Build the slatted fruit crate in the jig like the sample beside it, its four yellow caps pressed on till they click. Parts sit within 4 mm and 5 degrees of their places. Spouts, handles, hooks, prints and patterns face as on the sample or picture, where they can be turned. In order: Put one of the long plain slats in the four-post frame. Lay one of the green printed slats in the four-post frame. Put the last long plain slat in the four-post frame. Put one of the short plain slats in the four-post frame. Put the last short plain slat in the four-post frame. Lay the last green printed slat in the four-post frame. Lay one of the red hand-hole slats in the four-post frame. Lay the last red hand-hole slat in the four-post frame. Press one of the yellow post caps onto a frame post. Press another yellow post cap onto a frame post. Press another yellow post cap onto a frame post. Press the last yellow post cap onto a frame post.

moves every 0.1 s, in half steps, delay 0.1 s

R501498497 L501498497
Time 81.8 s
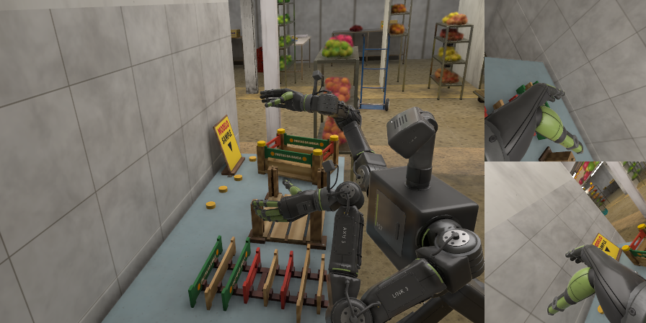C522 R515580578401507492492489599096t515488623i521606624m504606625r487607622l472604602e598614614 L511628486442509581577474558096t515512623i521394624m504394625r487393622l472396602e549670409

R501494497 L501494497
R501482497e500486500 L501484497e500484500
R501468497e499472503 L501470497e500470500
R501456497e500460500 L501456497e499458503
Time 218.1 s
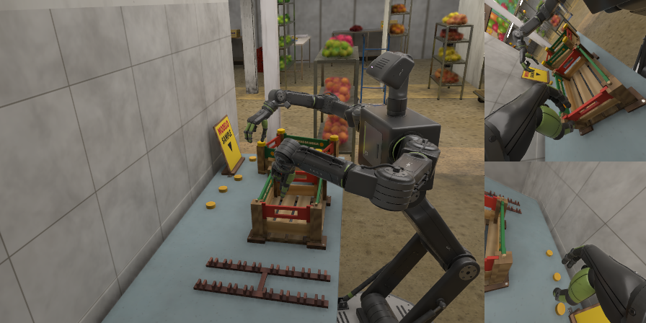C522 R502642647485598486418480447054t515513624i524583626m506582625r490540566l479539559e595621696 L523647522480597513484510402026t515474625i524433625m506433625r490459563l478460558e583609446

R404526491508512492500m500501500e407510451 L477494410520476488500r500500502
R410540493508512492500e415514447 L479496412520476486500
R414552493508512494500e425514445 L479496414520476486500r500501501
R424566493506510496500e435516447 L481494422518478488500r500501501
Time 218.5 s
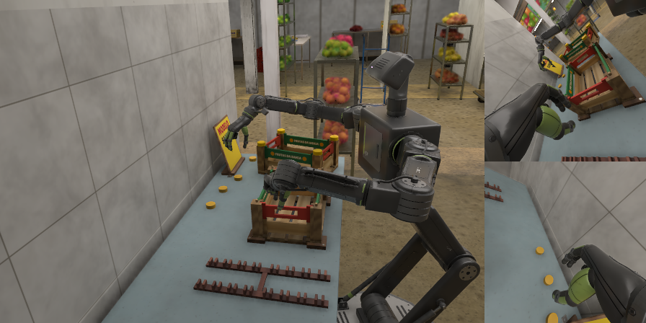C522 R481649644491599492412489454058t515510624i524583626m507583625r490540566l478539559e574624685 L518646502487596526504527404026t515474625i524433625m506433625r490459565l479461559e592613440

R436576493506508496500 L485496434516482490500
R452586497506508496500 L489496448512486492500
R464590499504506498500 L493496462508490494500
R478592502 L496496478506492496500
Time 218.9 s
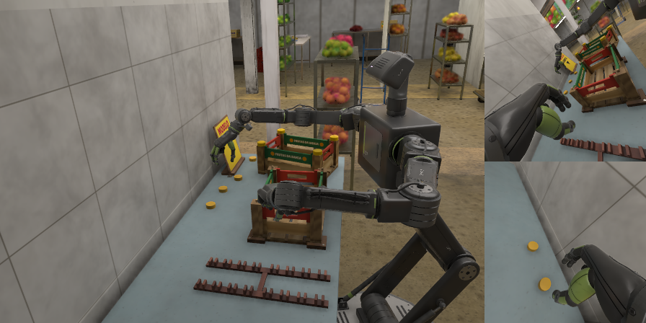C522 R466666643495600497409495460058t515510624i524583626m507584625r490540566l478539559e563628674 L514646487490593536520538410026t515474625i524433625m506433625r490460566l479461559e595615439

R488586502502502500500 L498498490
R496574502 L502498496
R500560500
R502538502
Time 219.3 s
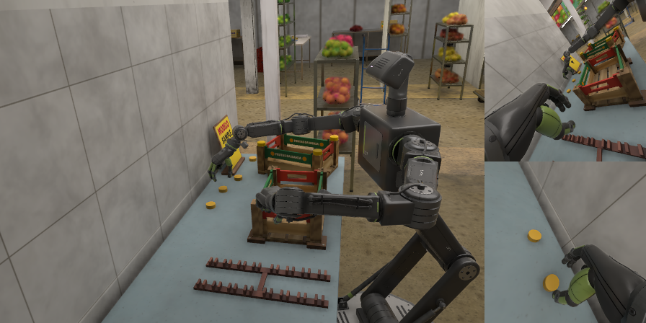C522 R462686643497600498408496461058t515510624i524583626m507584625r490540566l478539559e560636669 L513645484490592539524540412026t515474625i524433625m506433625r490460566l479461559e595616439

R502520500
R504510500
R504504502
hold
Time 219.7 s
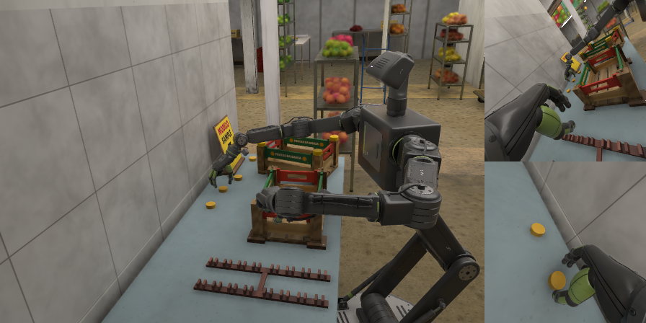C522 R462692642496600498408496461058t515510624i524583626m507584625r490540566l478539559e560639668 L513645484490592539524540412026t515474625i524433625m506433625r490460566l479461559e595616439

hold
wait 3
L502496504
R502496502
hold
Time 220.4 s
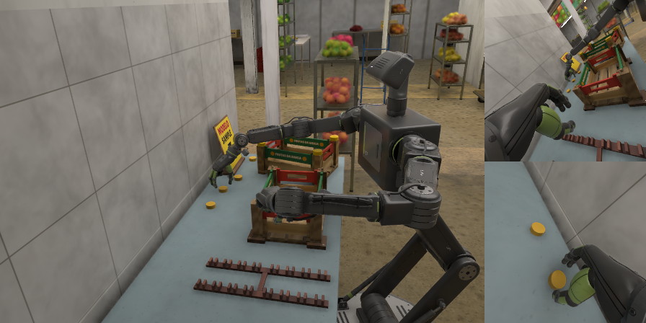C522 R463692643496600498408496461058t515510624i524583626m507584625r490540566l478539559e560639668 L513645484491592539524540411026t515474625i524433625m506433625r490460566l479461559e595616439

hold
R502498500
R502500500t500505500i500495500m500495500
R504514500
R504526500t500505500m500495500
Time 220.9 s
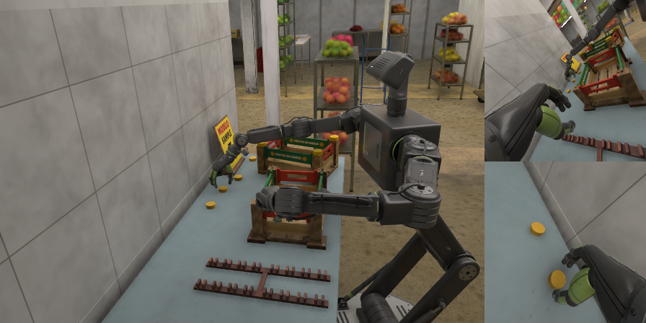C522 R462693643496600498408496461054t515512624i524581626m506581625r490540566l478539559e560639668 L513645484490592539524540411026t515474625i524433625m506433625r490460566l479461559e595616439

R504526500t500504500i500495500m500495500
R502516500t500504500i500495500m500495500e496504494
R502506500t500504500i500494500m500495500e494498496
Rt500504500i500494500m500495500
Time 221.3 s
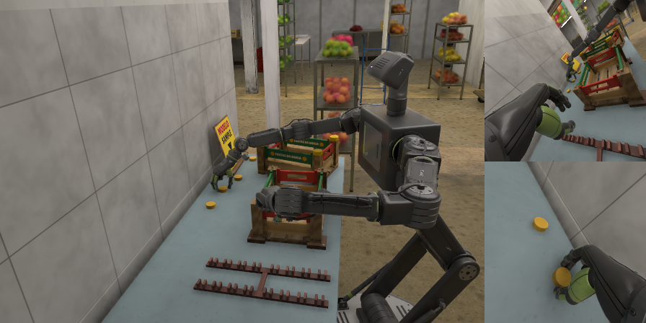C522 R463698643496600498408496461043t515517624i524575626m506575625r490540566l478539559e560641667 L513645484490592539524540411026t515474625i524433625m506433625r490460566l479461559e595616439

Rt500504500i500494500m500495500
Rt500499500i500494500m500498500
Rt500507499i500496499m500496499
Rt502526494i499488497m499489496r500500497l500500498
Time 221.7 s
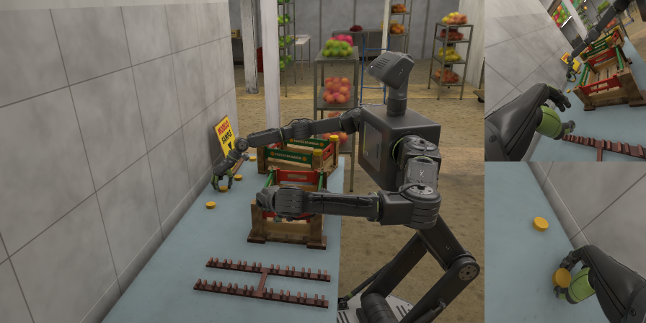C522 R463698643496600498408496461038t515518625i524569626m506572626r490540566l478539559e560641667 L513645484490592539524540411026t515474625i524433625m506433625r490460566l479461559e595616439

R502494500t504542484i498482493m499481492l501500497
R502472500t505545481i497478492m499479491r500500497
R502444500t505545480i497477491m499477490r500500497l501501497
R504418500t505544481i496476492r500500497
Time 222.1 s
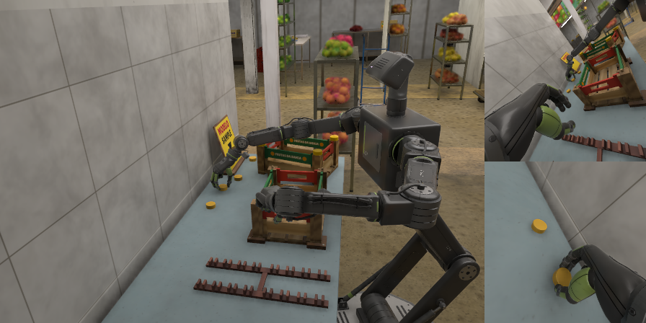C522 R462694643496600498408496461033t516522624i524569625m506571625r490540563l479539557e560640668 L513645484490592539524540411026t515474625i524433625m506433625r490460566l479461559e595616439

R504400498m500476490r500500497l500500498
R508392488r500500497l500500498 L504498500
R512394478498502500500e496456508
R516400464t504544480r500501497l500501498e494456504
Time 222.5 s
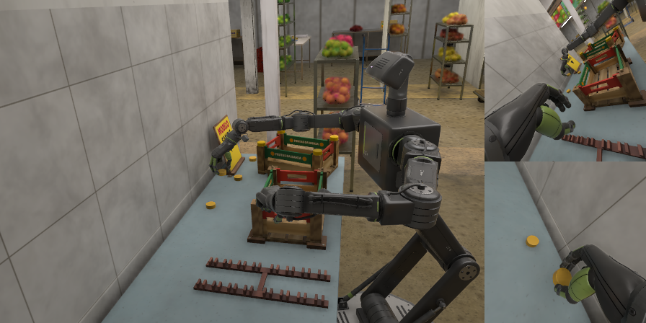C522 R463673641496600498408495462033t516522624i523569625m506571625r490540560l479540554e560632671 L513645484490592539524540411026t515474625i524433625m506433625r490460566l479461559e595616439

R523408450500502498500e492460498
R529422432
R533438418500502500500r499501499l500501499
R537456411500504500500
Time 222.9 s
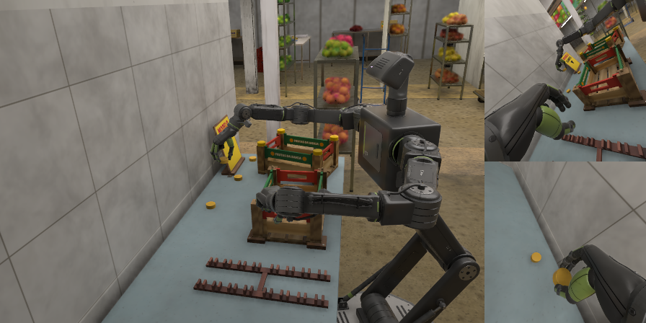C522 R468654628496600498407496463033t516522624i523569625m506571625r490541557l479541552e560624672 L513645484491592539524540411026t515474625i524433625m506433625r490460566l479461559e595616439

R539472405
R541484401500502500500r500501499l500500499
R541494403500504498500e476490470
R541498401500504498500
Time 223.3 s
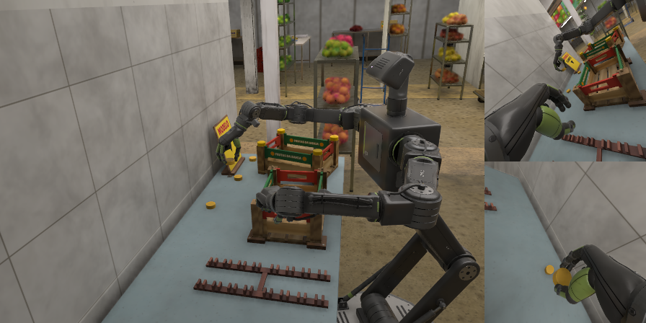C522 R477649607496600498406496466033t516522624i523569625m506571625r490542556l478542551e556622668 L513645484490592539524540411026t515474625i524433625m506433625r490460566l479461559e595616439

R541498401
R541496401500502500500
R541498403500504500500
R541498403500504500500
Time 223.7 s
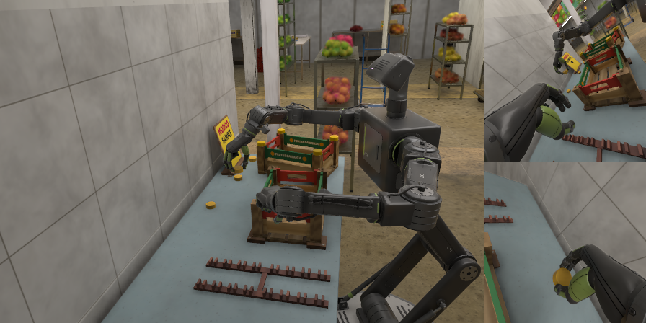C522 R487649582496600499405496469033t516522624i523569625m506571625r490542556l478542551e549620655 L513645484490592539524540411026t515474625i524433625m506433625r490460566l479461559e595617439

R541500403500504500500
R541498403t503544480r500501500e473490428
R541498403498504500500e477488426
R537502409e481494424
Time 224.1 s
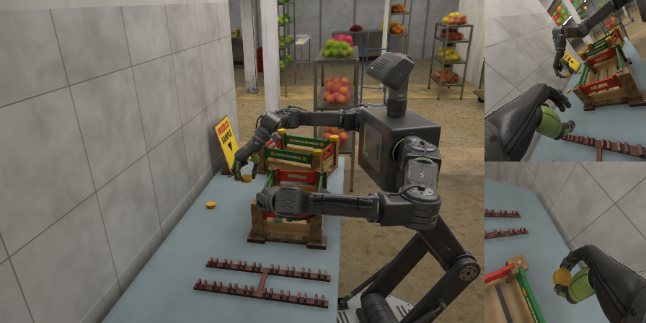C522 R494649562496600499404496471033t515522624i523569625m506571625r490543556l478542551e544619644 L513645484490592539524540412026t515474625i524433625m506433625r490460566l479461559e595616439

R535510416500502500500e485500422
R529514432500502500500e491502438
R523520450
R514520474
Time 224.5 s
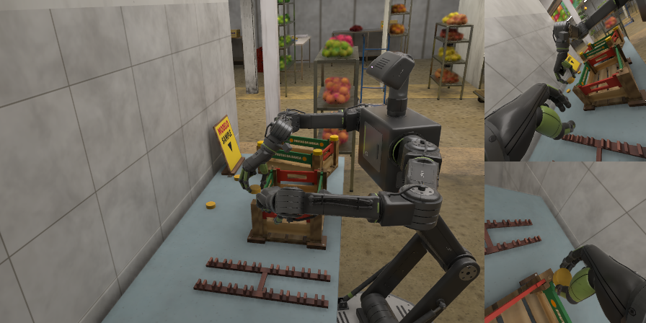C522 R501652545496600499404496473033t514522624i523568625m506571625r490543556l478542551e541618628 L513645484491592539524540412026t515474625i524433625m506433625r490460566l479461559e595616439

R508516490
R504508500
R502504502500502500500
R502500502
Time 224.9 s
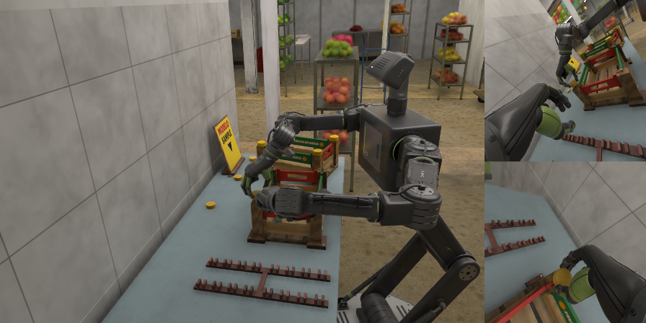C522 R502655542496600499404496473033t514522624i523568625m506571625r490543556l478542551e541620625 L513645484490592539524540411026t515474625i524433625m506433625r490460566l479461559e595616439

hold
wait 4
R502498504
hold
R502498504
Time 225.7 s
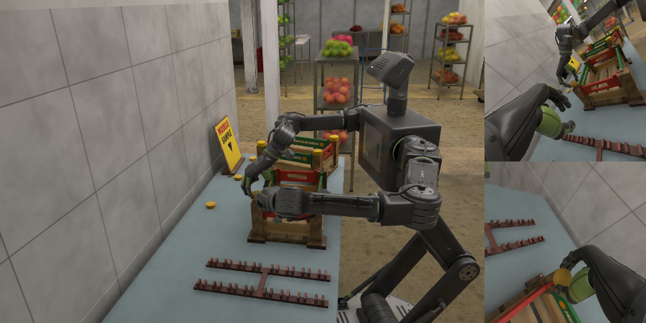C522 R502655542496600499404496474033t514522624i523568625m506571625r490543556l478542551e541620625 L513645484490592539524540412026t515474625i524433625m506433625r490460566l479461559e595616439

hold
hold
R500500502496500498500
R498500500494500496500
R498502502
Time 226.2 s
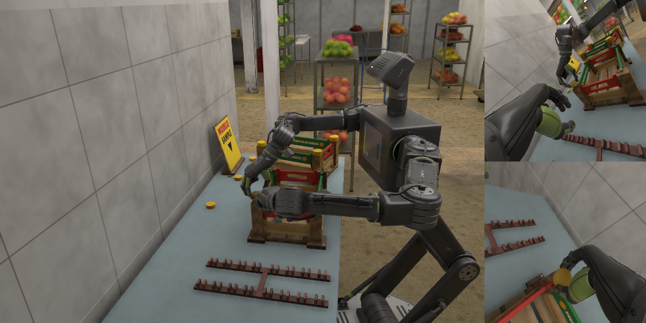C522 R502656542498600497404497474033t514522624i523568625m506571625r490543556l478542551e541620625 L513645484490592539524540412026t515474625i524433625m506433625r490460566l479461559e595616439

R500506502
R502508504
R502510502
R502508502
